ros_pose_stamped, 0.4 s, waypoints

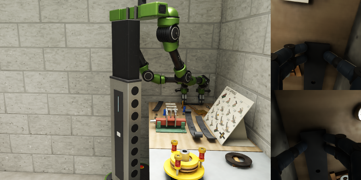R 661 -93 859, -1 -2 -100, -63 -78 2, 28, tips 0 -24 143, 12 21 144, -12 21 145. L 539 6 859, -2 -2 -100, 63 78 -3, 28, tips 0 22 142, 12 -23 144, -12 -23 145. Base. Camera -985 -1300 1435, 58 78 -23, 80 -59 1
right_pose: {position: {x: 0.6612, y: -0.0932, z: 0.8594}, orientation: {x: 0.943, y: -0.332, z: -0.003, w: 0.011}}
right_gripper: {position: 0.0282}
right_thumb: {thumb_x: 0.0000, thumb_y: -0.0242, thumb_z: 0.1428}
right_index: {index_x: 0.0115, index_y: 0.0212, index_z: 0.1444}
right_middle: {middle_x: -0.0115, middle_y: 0.0211, middle_z: 0.1451}
left_pose: {position: {x: 0.5391, y: 0.0058, z: 0.8592}, orientation: {x: -0.332, y: -0.943, z: 0.014, w: 0.003}}
left_gripper: {position: 0.0284}
left_thumb: {thumb_x: 0.0000, thumb_y: 0.0223, thumb_z: 0.1423}
left_index: {index_x: 0.0115, index_y: -0.0235, index_z: 0.1439}
left_middle: {middle_x: -0.0115, middle_y: -0.0228, middle_z: 0.1452}
base: {forward: 0.0000, left: 0.0000, turn_left: 0.000}

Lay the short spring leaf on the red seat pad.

right_pose: {position: {x: 0.6607, y: -0.0948, z: 0.8674}, orientation: {x: 0.943, y: -0.331, z: -0.005, w: 0.009}}
right_gripper: {position: 0.0133}
right_thumb: {thumb_x: 0.0000, thumb_y: 0.0098, thumb_z: 0.1257}
right_index: {index_x: 0.0115, index_y: -0.0065, index_z: 0.1329}
right_middle: {middle_x: -0.0115, middle_y: -0.0069, middle_z: 0.1329}
left_pose: {position: {x: 0.5376, y: 0.0063, z: 0.8674}, orientation: {x: -0.332, y: -0.943, z: 0.009, w: 0.004}}
left_gripper: {position: 0.0137}
left_thumb: {thumb_x: 0.0000, thumb_y: -0.0097, thumb_z: 0.1252}
left_index: {index_x: 0.0115, index_y: 0.0034, index_z: 0.1342}
left_middle: {middle_x: -0.0115, middle_y: 0.0047, middle_z: 0.1336}
base: {forward: 0.0002, left: 0.0000, turn_left: 0.000}
